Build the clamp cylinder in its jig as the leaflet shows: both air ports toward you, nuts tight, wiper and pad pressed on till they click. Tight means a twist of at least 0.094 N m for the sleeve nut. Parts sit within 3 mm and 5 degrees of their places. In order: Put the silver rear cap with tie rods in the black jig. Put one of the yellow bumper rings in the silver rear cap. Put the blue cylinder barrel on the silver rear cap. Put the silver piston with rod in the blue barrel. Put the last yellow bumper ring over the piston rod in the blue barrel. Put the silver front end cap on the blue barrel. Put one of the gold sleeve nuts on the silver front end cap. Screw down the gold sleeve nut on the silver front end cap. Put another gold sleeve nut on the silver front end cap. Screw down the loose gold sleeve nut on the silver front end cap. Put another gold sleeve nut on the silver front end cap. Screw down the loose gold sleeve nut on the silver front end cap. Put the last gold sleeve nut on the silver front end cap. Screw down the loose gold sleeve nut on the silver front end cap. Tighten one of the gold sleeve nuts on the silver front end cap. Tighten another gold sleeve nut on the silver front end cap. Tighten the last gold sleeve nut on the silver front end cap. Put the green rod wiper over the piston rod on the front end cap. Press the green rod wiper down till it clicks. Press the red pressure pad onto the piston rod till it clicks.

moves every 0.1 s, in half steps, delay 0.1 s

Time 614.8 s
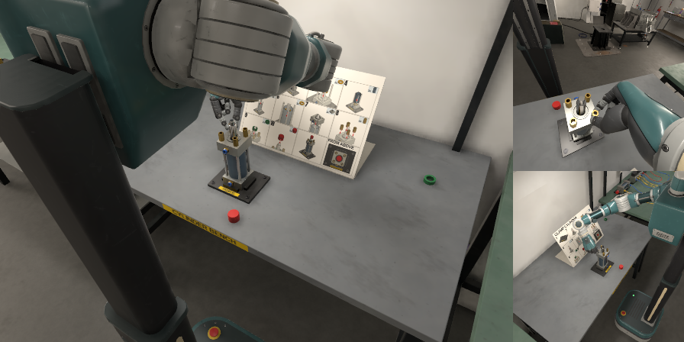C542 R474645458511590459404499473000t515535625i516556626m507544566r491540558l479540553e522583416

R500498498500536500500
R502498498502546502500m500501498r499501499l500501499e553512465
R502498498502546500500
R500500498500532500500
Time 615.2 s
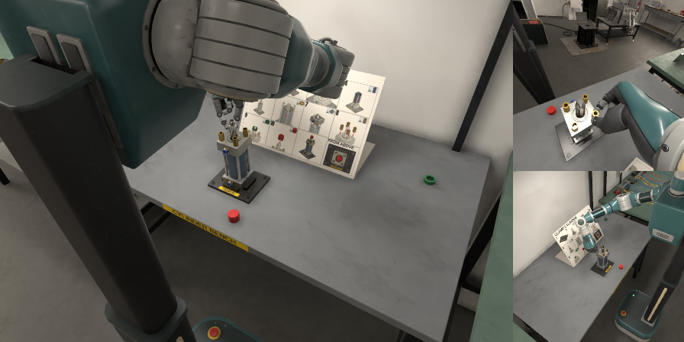C542 R474645458503590457400500492000t513535625i516556626m507544564r490541557l479541552e529585411

R498500500t510536482m500501499r500502499
hold
hold
hold
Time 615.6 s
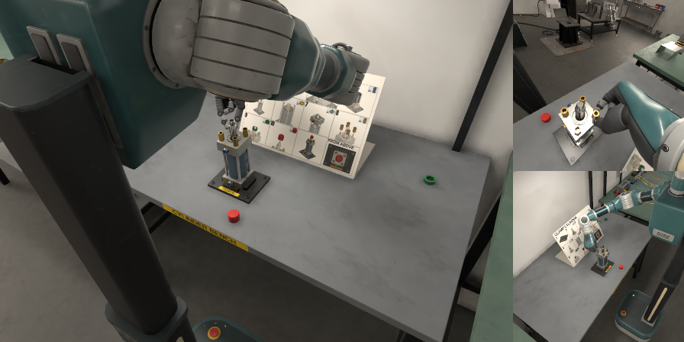C542 R474645458497590457400500506000t511536624i517556626m507545562r490543556l478542551e533586408

hold
hold
Rt512535482
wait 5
Rt513536483
hold
hold
hold
hold
Rt514536482i507468482
hold
hold
R496498498500492500500t507520493i503482493
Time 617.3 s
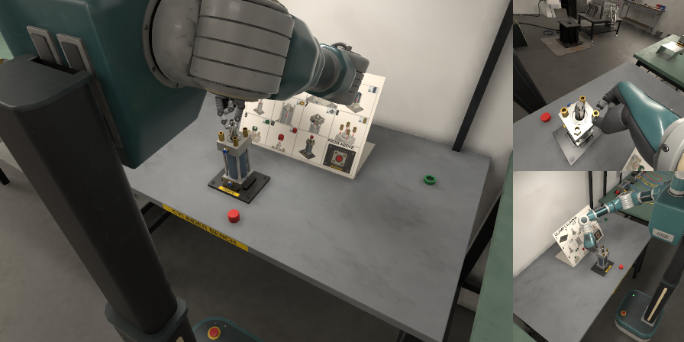C542 R474645458497590457400500506000t512535624i516556626m507545562r490543556l478542551e533586408

R496496498500484500500t500501500i501500500
R496488500500482500500t500499500i500501500
R496474500500486500500t500498500i500501500
R498448498500506500500t501499499i500501499
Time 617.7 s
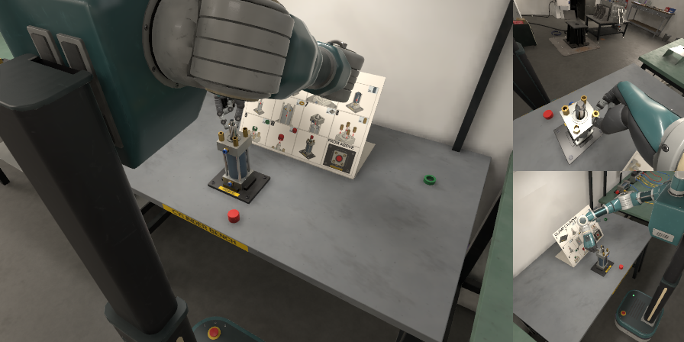C542 R474644458501590457400499496004t511533625i516558626m507545562r490543556l478542551e530585411

R500424498500524500500t501498499i500502499
R504406498500530500500t502494500i500507500m500499504r500498504l500499502e556468481
R502402498500524500500t502495500i499507500m500500505l501498505e548462487
R500418500500514500500m500499504r500498507l500499504
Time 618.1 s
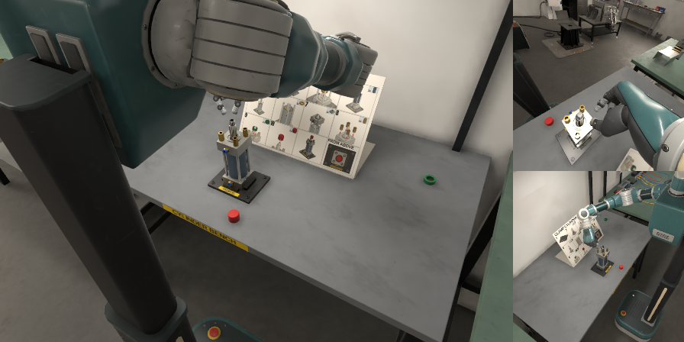C542 R475628458495591458400499510009t513529624i516562625m507545565r490542558l478541553e540579408

R496444500t501500500m500498505
R496472500t501501500m499498505r500500503l500500502
Rm499500502r500500502
R498500498m500500502r500500502l500500502
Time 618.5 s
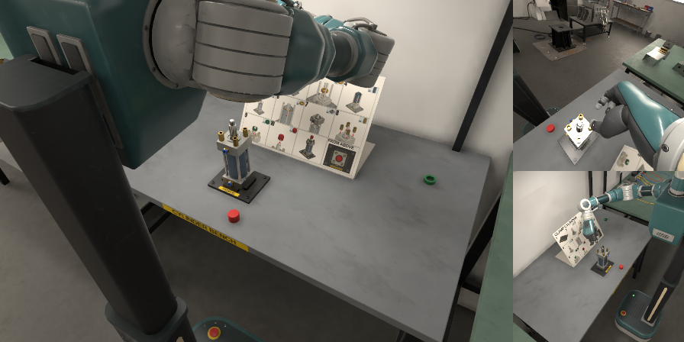C542 R474618458494591458401499514011t514528624i515566625m507543570r490541563l478540556e542576408

Rm500500502r500500502l500500502
hold
Rm500500502
Rm500501502
Rl501499501
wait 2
B499497500
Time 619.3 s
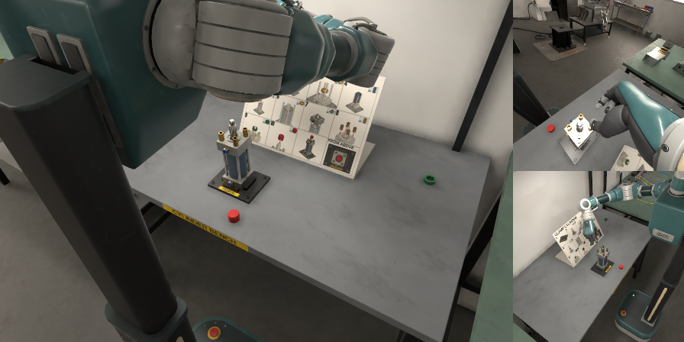C542 R475618458494590458401499514011t514528624i515566625m506543574r490541566l479539560e542576408

B496488500
R498500498 B492474499
B488461498
B485454498
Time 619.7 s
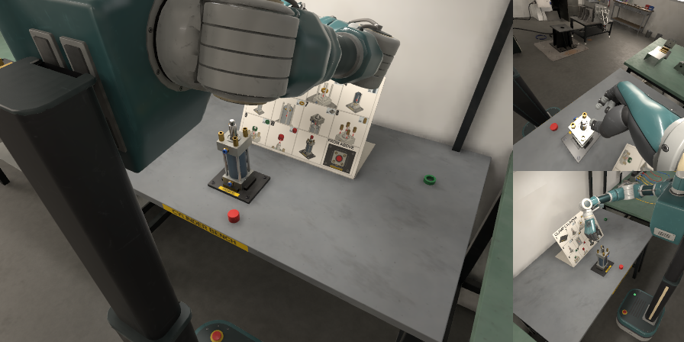C542 R478618454494590457401500514011t514529624i515566625m506544574r490541566l479539560e545576404

B485453498
B487458498
B490468499
B494483500
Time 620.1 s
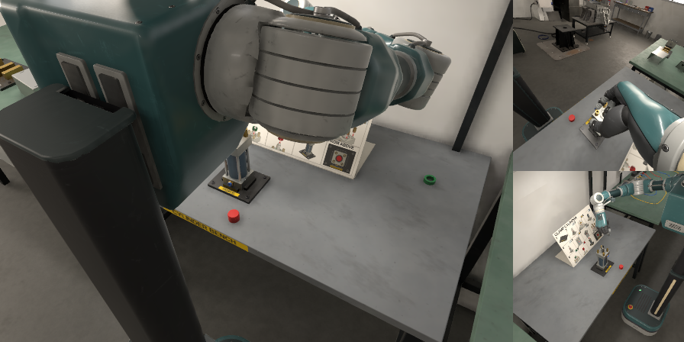C542 R494618436493591458401499515011t514528624i515566625m506544574r490541566l479539560e560576386

hold
hold
hold
hold
